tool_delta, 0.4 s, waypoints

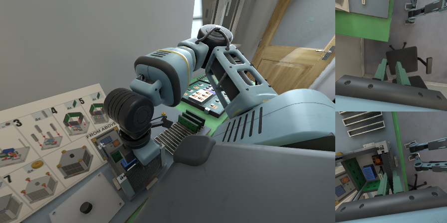R -73 338 172, 0 100 0, 71 0 -70, 11. L -395 194 -276, 0 100 0, 65 0 -76, 26. Base. Head -55 38. Camera 1278, 0 62 79, 100 0 0

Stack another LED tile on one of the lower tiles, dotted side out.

R501501501500500500517 L500500500 B500500500
